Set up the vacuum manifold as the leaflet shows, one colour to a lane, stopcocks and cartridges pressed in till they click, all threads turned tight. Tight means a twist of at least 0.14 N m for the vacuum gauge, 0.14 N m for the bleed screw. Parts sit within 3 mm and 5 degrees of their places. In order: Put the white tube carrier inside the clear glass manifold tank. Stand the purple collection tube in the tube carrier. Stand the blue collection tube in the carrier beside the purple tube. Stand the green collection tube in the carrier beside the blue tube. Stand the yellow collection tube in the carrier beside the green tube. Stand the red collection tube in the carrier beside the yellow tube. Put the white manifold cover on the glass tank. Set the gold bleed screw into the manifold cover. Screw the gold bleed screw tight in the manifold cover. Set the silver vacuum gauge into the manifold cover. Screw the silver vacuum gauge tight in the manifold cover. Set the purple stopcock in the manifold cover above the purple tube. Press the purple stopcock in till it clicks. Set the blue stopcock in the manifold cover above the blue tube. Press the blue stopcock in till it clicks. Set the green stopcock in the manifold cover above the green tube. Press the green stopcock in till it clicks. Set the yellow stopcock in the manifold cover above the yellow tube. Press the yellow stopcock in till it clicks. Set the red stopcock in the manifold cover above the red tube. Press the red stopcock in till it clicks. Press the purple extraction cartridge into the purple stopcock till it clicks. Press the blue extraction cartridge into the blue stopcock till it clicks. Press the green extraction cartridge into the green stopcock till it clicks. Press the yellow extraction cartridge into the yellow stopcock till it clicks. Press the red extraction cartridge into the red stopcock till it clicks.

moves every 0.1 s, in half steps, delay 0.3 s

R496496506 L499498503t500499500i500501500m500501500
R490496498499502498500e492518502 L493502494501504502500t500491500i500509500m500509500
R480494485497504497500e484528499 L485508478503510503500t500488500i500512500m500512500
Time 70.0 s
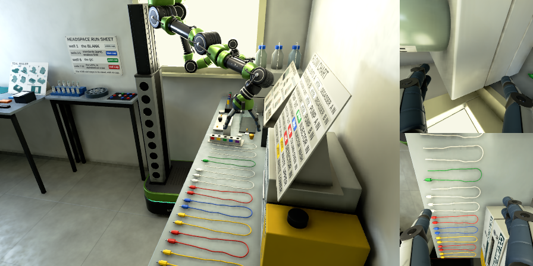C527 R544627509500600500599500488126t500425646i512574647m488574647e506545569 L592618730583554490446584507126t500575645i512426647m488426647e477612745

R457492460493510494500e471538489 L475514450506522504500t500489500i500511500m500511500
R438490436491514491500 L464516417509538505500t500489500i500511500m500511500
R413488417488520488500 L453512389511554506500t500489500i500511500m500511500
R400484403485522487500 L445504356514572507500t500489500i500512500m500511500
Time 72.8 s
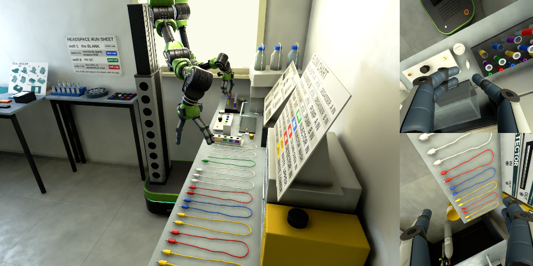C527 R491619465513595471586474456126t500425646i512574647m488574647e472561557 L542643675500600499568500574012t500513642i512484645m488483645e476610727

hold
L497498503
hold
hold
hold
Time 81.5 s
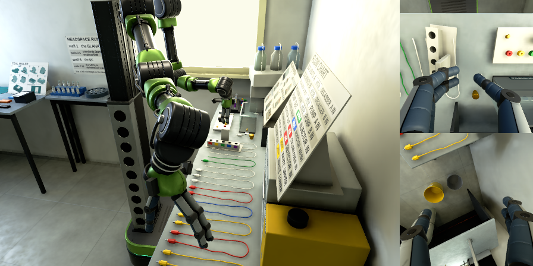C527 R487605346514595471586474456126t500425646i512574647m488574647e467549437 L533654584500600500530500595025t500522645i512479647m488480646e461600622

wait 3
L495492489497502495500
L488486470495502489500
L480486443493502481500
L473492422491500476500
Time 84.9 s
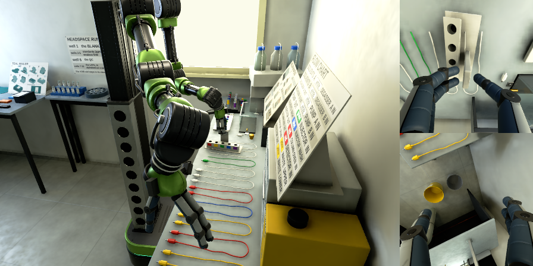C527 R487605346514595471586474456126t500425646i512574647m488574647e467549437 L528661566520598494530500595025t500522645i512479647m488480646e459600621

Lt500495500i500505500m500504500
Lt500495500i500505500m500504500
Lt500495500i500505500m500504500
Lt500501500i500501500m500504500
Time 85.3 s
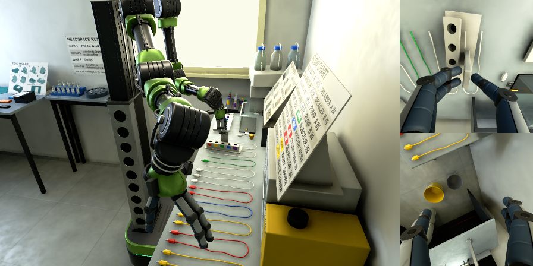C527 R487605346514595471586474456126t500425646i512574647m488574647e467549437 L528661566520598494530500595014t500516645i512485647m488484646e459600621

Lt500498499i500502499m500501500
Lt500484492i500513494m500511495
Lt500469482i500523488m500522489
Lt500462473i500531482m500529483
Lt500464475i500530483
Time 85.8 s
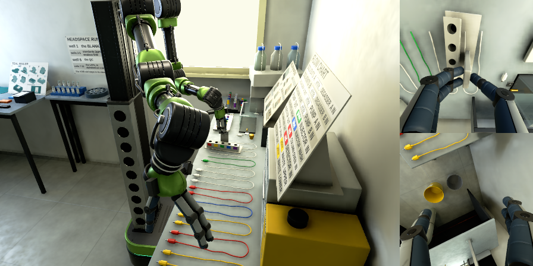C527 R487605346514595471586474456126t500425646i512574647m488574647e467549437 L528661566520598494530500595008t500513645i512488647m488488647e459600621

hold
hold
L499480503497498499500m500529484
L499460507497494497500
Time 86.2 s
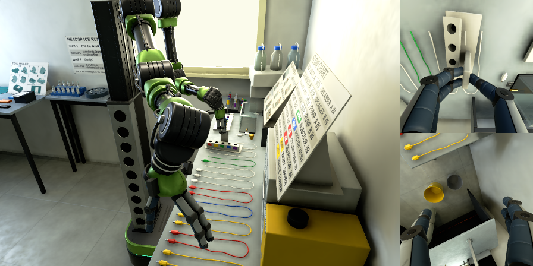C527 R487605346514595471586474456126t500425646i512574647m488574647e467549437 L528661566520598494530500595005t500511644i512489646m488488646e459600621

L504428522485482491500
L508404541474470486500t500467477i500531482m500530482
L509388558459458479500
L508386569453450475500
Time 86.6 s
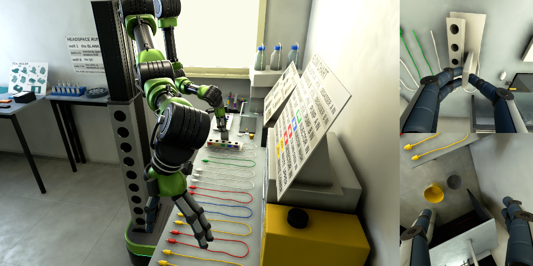C527 R487605346514595471586474456126t500425646i512574647m488574647e467549437 L528657566521597493527501596005t500510643i512488646m488488646e458601622

L504392571448444473500
L500402566447440476500
L495416560447436480500
L492432554449434484500t500468479i500532482m500531482
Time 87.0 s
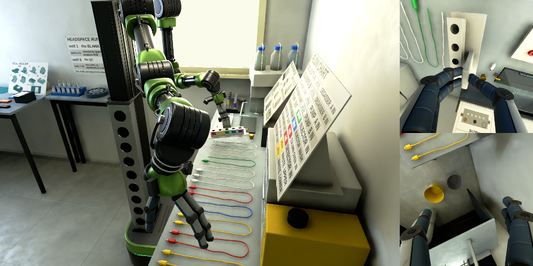C527 R487605346514595471586474456126t500425646i512574647m488574647e467549437 L530639576537590478504522597005t500510643i512488646m488488646e449600632

L490450549451430490500
L489464543452430496500
L487476539453428499500
L487486535455428503500
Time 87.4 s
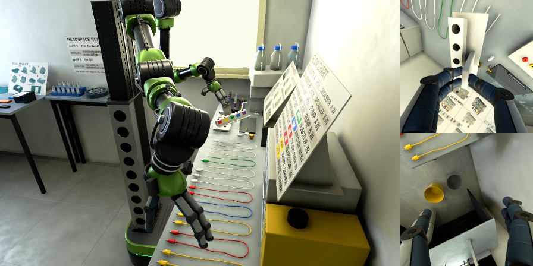C527 R487605346514595471586474456126t500425646i512574647m488574647e467549437 L530627584555578470475549583005t500509643i512488647m488487646e439599639

L486492531457426507500
L488496526457426511500
L487498524458426515500
L490500520459426517500t500469480i500533480m500532480
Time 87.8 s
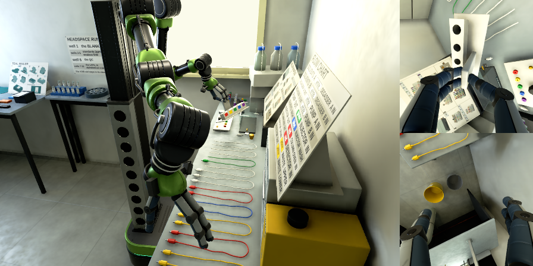C527 R487605346514595471586474456126t500425646i512574647m488574647e468549437 L528624590565572476447566553005t500509643i512488647m488487647e433597642

L490500520462426518500
L491500519463426519500
L493498519464426521500
L497496517464426521500
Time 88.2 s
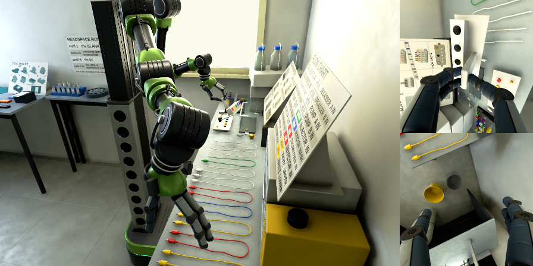C527 R487605346514595471586474456126t500425646i512574647m488574647e468549437 L527624593567573487428568511005t500509643i512488647m488487646e431597641

L499494516463426524500
L501494517463426526500t500470481
L504492518464428528500
L505492520467428529500
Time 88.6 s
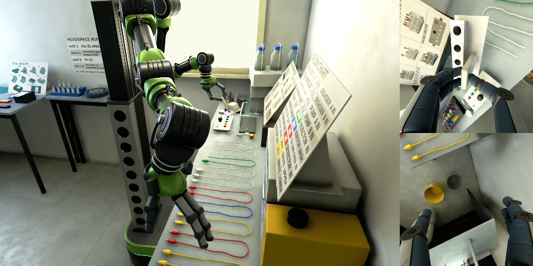C527 R487605346514595471586474456126t500425646i512574647m488574647e468549437 L526624595562579497424559473005t500509643i512488647m488487646e431597639

L507490521468428530500
L509488524467428533500
L513486527467430533500
L515484533466430536500
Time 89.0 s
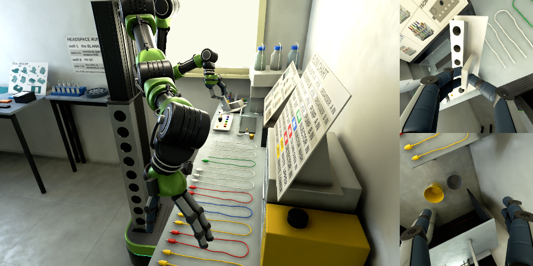C527 R487605346514595471586474456126t500425646i512574647m488574647e467549437 L527624598547588504438536430005t500509643i512488647m488487646e434598633

L518484538468430535500
L516482545468430537500
L517480552468430537500t500470483i500534479m500533480
L516480559468432537500
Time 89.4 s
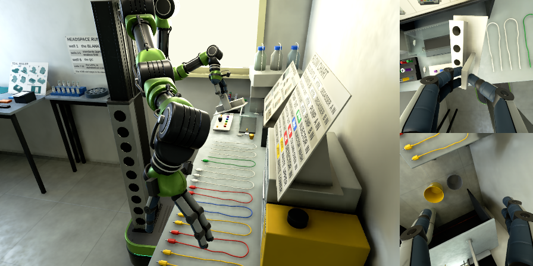C527 R487605346514595471586474456126t500425646i512574647m488574647e467549437 L529622603527596501466511407005t500509643i512488647m488487646e440600628

L516478568470430536500
L514476577473430537500
L509476586477426535500t500469481m500531480
L503476591480426533500
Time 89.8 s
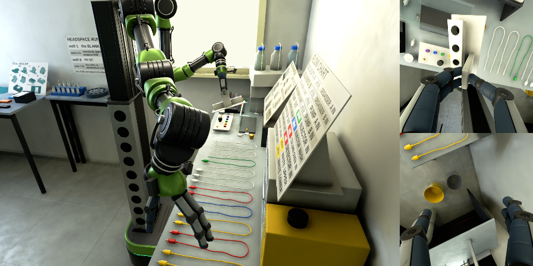C527 R487605346514595471586474456126t500425646i512574647m488574647e467549437 L531619611509599490503490401005t500510644i512488647m488488646e447600626

L499480589484422527500
L498482580488420521500
L497488570492416512500
L499494560494416505500
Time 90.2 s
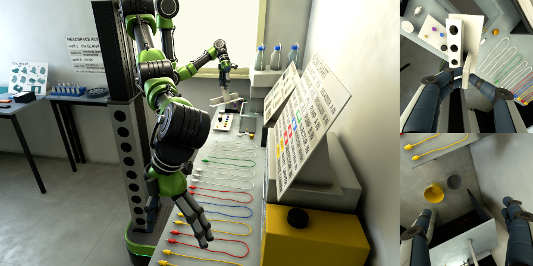C527 R487605346514595471586474456126t500425646i512574647m488574647e467549437 L532616622497598480540483410005t500511644i512489646m488489646e452601626

L499496551496418500500
L499498545497422497500
L498498538498432496500
L497498532501446497500
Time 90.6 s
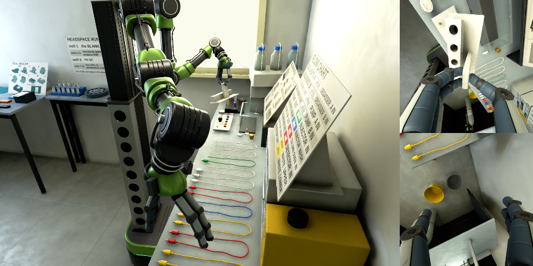C527 R487605346514595471586474456126t500425646i512574647m488574647e467549437 L532614634502596473580482443005t500511644i512489646m488489646e448600623

L497498523501462497500
L497498517501474497500
L499498512499484498500
hold
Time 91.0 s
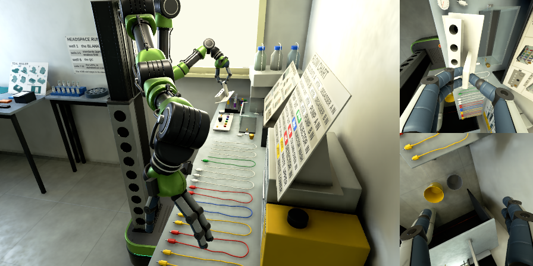C527 R487605346514595471586474456126t500425646i512574647m488574647e467549437 L532614639512596475594481472005t500511644i512489646m488489646e441599618

hold
hold
hold
hold
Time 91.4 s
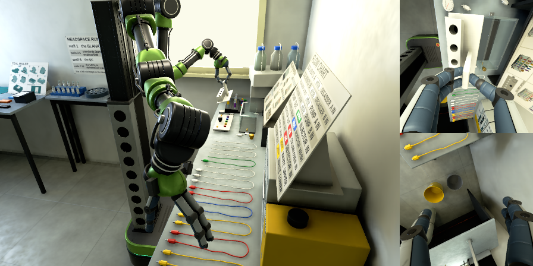C527 R487605346514595471586474456126t500425646i512574647m488574647e467549437 L532614640515596475596480479005t500511644i512489646m488489646e440599617

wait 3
L513504499501500502500
L531508495
L560518488502500504500
L583524484501502506500
L603530479502502508500
L611532477502502508500
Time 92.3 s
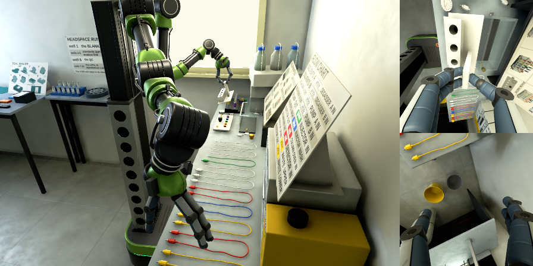C527 R487605346514595471586474456126t500425646i512574647m488574647e467549437 L536616639514596476596481479005t500511644i512489646m488489646e442600620

L614534474503502505500
L614534474503502505500
L607532475503502505500
L600532478
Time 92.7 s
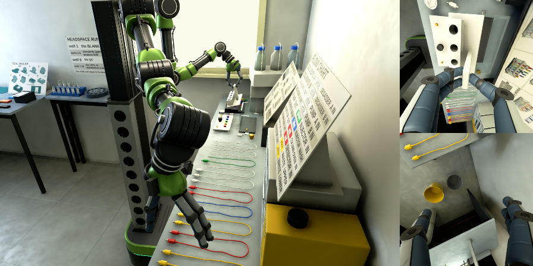C527 R487605346513595471586474456126t500425646i512574647m488574647e467549437 L551621636509597477596486477005t500511644i512489646m488489646e452601625

L574536484502500504500
L547540492
L522538496t500469482i500533479m500531480
L507532501
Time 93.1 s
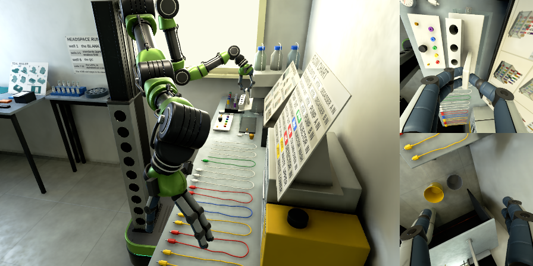C527 R487605346514595471586474456126t500425646i512574647m488574647e467549437 L569626632505597478597489476005t500511644i512489646m488489646e467600630

L499524503
L497518503
hold
hold
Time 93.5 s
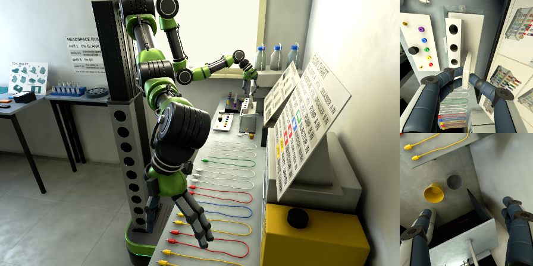C527 R487605346514595471586474456126t500425646i512574647m488574647e467549437 L573633631505598478597490476005t500511644i512489646m488489646e471599630

hold
hold
hold
L498512501
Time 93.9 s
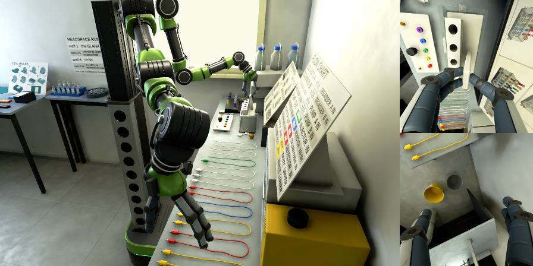C527 R487605346514595471586474456126t500425646i512574647m488574647e467549437 L573635631505598478597490476005t500511644i512489646m488489646e470599630

L498528501501500497500
L497550499
L498566501
L496580502501500497500
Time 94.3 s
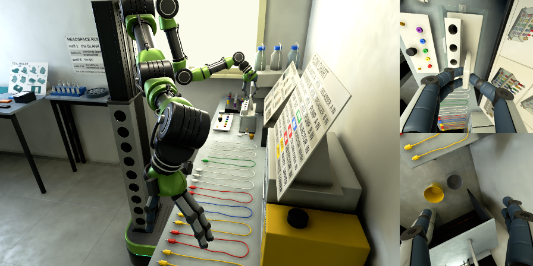C527 R487605346514595471586474456126t500425646i512574647m488574647e467549437 L573635631505597478597490476005t500511644i512489646m488489646e470599630

L497586503
L496578502
L496564502
L496544502
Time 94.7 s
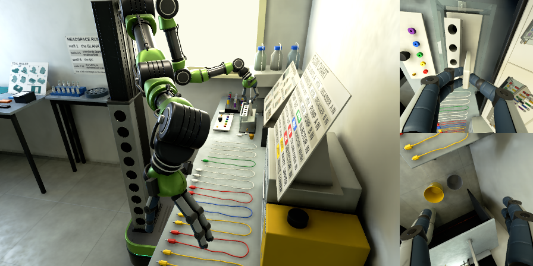C527 R487605346514595471586474456126t500425646i512574647m488574647e467549437 L573648631506598479596489476005t500511644i512489646m488489646e468600629

L497528503
L497514503
hold
hold
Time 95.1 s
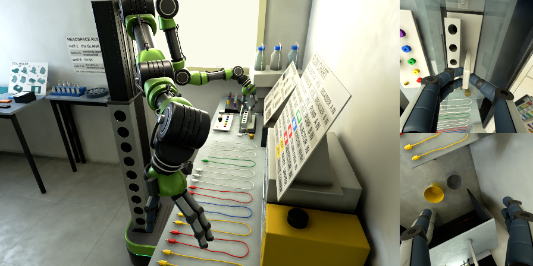C527 R487605346514595471586474456126t500425646i512574647m488574647e467549437 L573657631507598479596488476005t500511644i512489646m488489646e468600629

hold
L496502502497500495500t500475487i500525485m500524486
L496502502497500488500t500491496i500509496m500509496
L498502501496500482500t500501500i500499500m500499500
L503502501494500478500t500502500i500498500m500498500
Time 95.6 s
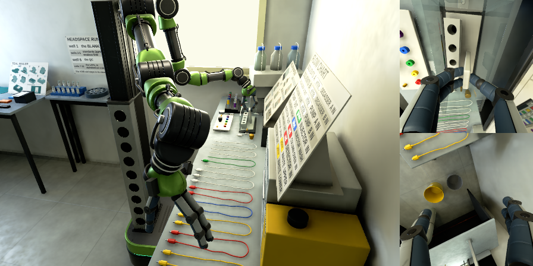C527 R487605346514595471586474456126t500425646i512574647m488574647e467549437 L573658631507598479596488476005t500511645i512489646m488489645e467600629

L509504500495500474500i500498500m500497500
L511504499494500472500
L513504499495500474500m500499500
L513502499494500478500t500499499
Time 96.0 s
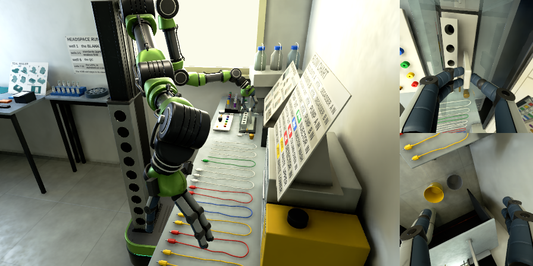C527 R487605346514595471586474456126t500425646i512574647m488574647e467549437 L573658631516596477595479477010t500515645i512487646m488488645e463600629

L511502499m500501500
L507502501
hold
hold
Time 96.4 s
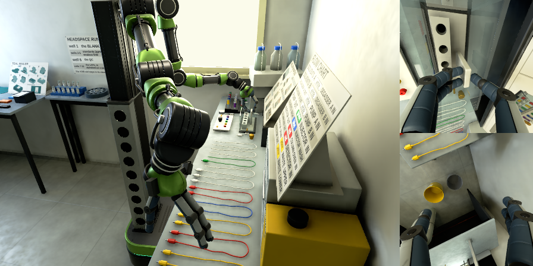C527 R487605346514595471586474456126t500425646i512574647m488574647e467549437 L576659630528592474591466477012t500515645i512485646m488487645e461600628

Li500502499
Li500503499
hold
hold
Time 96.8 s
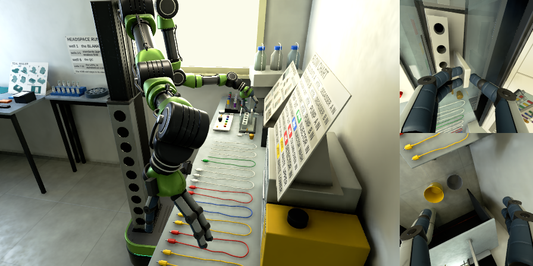C527 R487605346514595471586474456126t500425646i512574647m488574647e467549437 L576659630530592474590464477011t500513644i512485646m488486646e461600628

L503480503m500502500
L503460503i500504500
L506428504503500501500t500501500i500504499
L507408506510502502500t500502501i500505499
L517406512529502506500t500501501m500499500
L528416522550504512500i500499500
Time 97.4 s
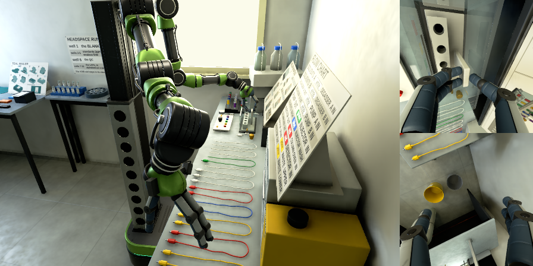C527 R487605346514595471586474456126t500425646i512574647m488574647e467549437 L577657630530592474590464477011t500514644i512485646m488487646e461600628

L540430530569504516500t500501501i500496501m500497501
L550438536579504519500t500501500
L553444537585504516500
L551446538585504513500
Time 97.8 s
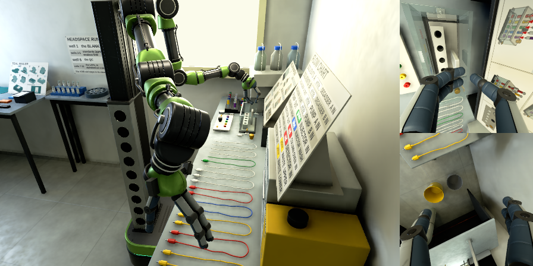C527 R487605346514595471586474456126t500425646i512574647m488574647e467549437 L579644632527595485591470472010t500515645i512489646m488487646e463600628

L549446539586504511500i500499500m500499500
L547446540586504509500
L544448548579504508500
L538452558566504505500
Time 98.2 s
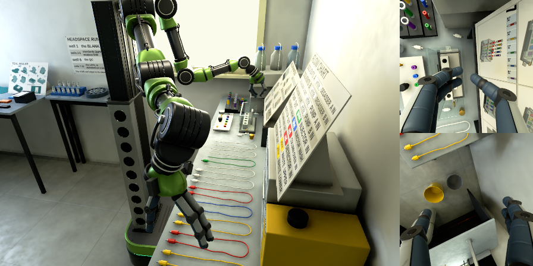C527 R487605346513595471586475456126t500425646i512574647m488574647e467549437 L588634639517593533592497461013t500516645i512485646m488485646e478598627

L527462567546502503500
L517472569527502501500
L508480565
L503486554
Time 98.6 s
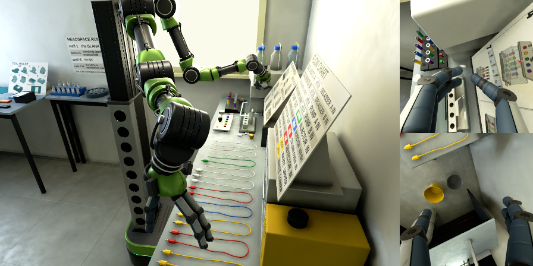C527 R487605346514595471586474456126t500425646i512574647m488574647e467549437 L595625648514573567591518462014t500516645i512485646m488485646e486595624

L500492542
L500496533
L499498527
L501498526
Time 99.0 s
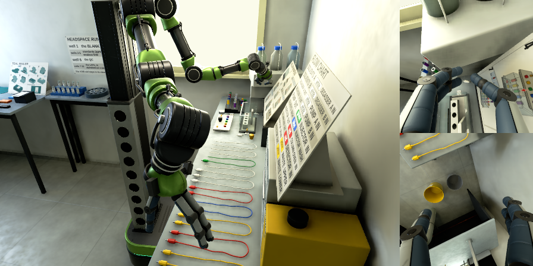C527 R487605346514595471586474456126t500425646i512574647m488574647e467549437 L596622656514567573591521463014t500516645i512485646m488485646e487595626

L501500526
L501500526
L502500528
L503500534i500496502
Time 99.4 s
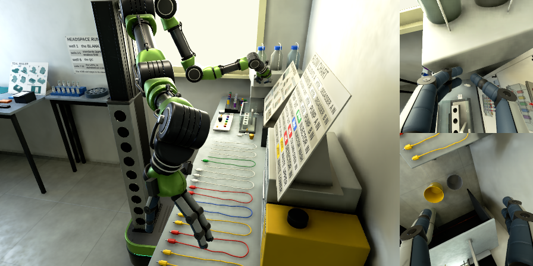C527 R487605346514595471586474456126t500425646i512574647m488574647e467549437 L597622661514567573591521463014t500516645i512485646m488485646e488595627

L504500538i500494503
L505500544i500491504
L507500548i500488506
L508500551i500485508
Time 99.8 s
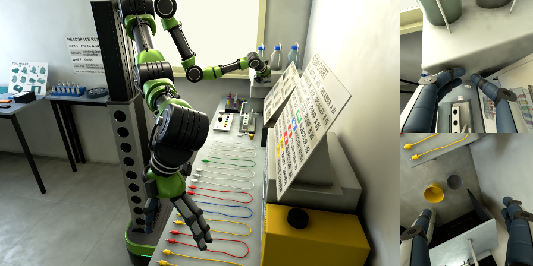C527 R486606345514595472586474456126t500425646i512574647m488574647e467549437 L597622662514567573591521463011t500516645i512491643m488485646e488595628

L508500551i500481509
L509502553i500478510
L507502554i500475510
L508502551i500473511
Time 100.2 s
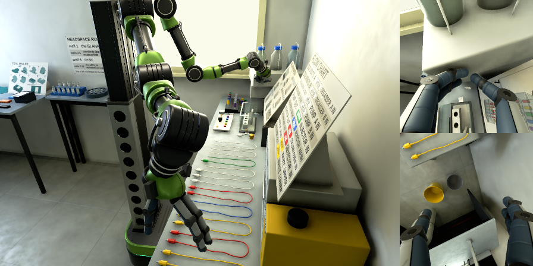C527 R486606345514595472586475456126t500425646i512574647m488574647e467550437 L597621664514567573591521463009t500516645i512495641m488485646e488595628

L508502547i500471510
Li500470510
Li500469510
Li500468509
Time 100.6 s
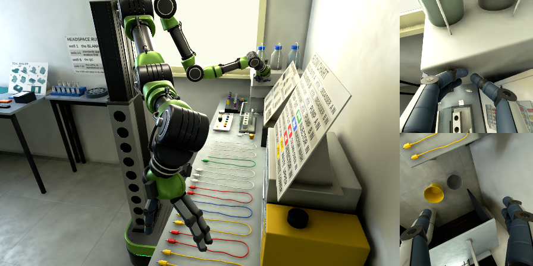C527 R486606345514595472586474456126t500425646i512574647m488574647e467550437 L597621668514567573591521463010t500516645i512493642m488485646e489594629

hold
Li500469508
Li500469507
Li500469507
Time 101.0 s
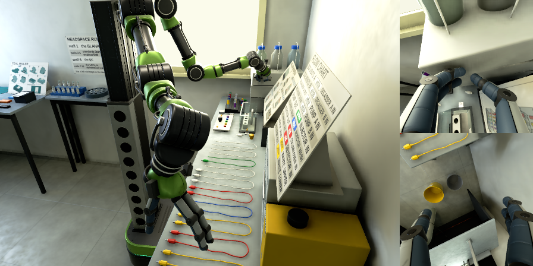C527 R487606345514595472586475456126t500425646i512574647m488574647e467550437 L598621669514567573591521463012t500516645i512490645m488485646e489594630

hold
Li500469506
hold
hold
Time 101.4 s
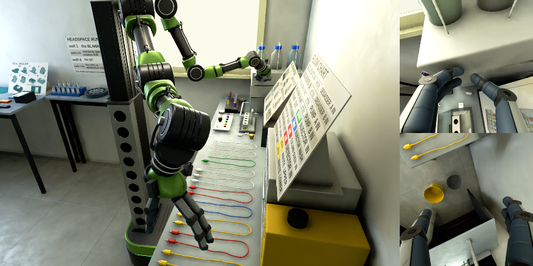C527 R487606345514595471586475456126t500425646i512574647m488574647e467550437 L598621670514567573590521463013t500516645i512487646m488485646e489594630

hold
Li500471505
hold
Lt500502500i500471505m500499500
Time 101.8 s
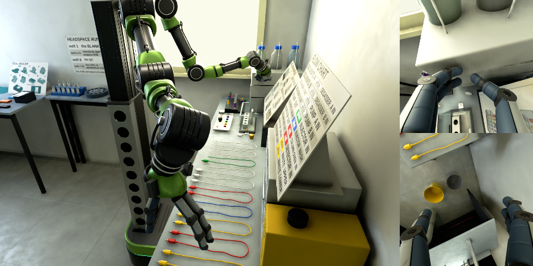C527 R487606345514595471586475456126t500425646i512574647m488574647e467550437 L598621670514567573590521463014t500516645i512484646m488485646e489594630

L493502508t500505500i500467504m500495500
L490502492
L484502470i500468502
L479502450496500500500i500477500
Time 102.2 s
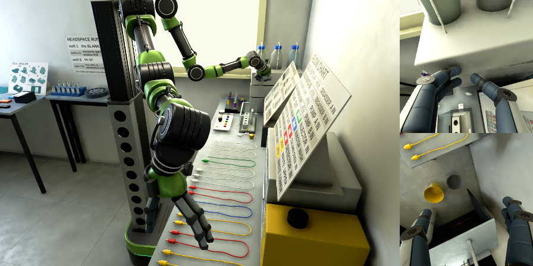C527 R487606345514595471586475456126t500425646i512574647m488574647e467549437 L599621671514567573590521463016t500517645i512482647m488484646e489594630

L457504445485500500500i500491499
L424506454468498502500i500519498
L390510476452498505500i500526497
L368512499439502506500i500524497
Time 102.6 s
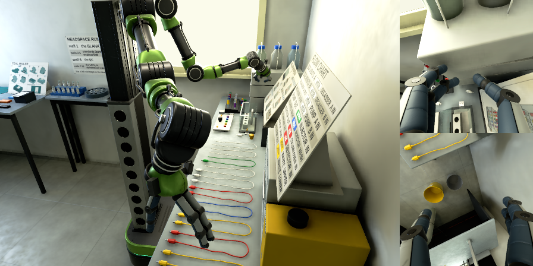C527 R487605346514595471586474457126t500425646i512574647m488574647e468549437 L596622666514568572591521463038t500521645i512452650m488480646e486595628

L363512517434512509500i500514497
L366510529434524510500i500506499
L384508536446542512500
L411504541459558512500
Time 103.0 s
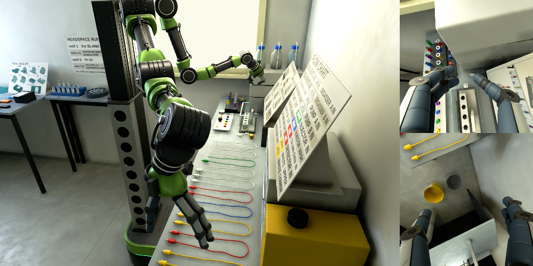C527 R487606346514595471586474456126t500425646i512574647m488574647e467549437 L580624661513584553590512459026t500521645i512476647m488480646e472599629

L439502544475574507500
L462498546486582504500
L475500547496584500500
L481502549502584495500
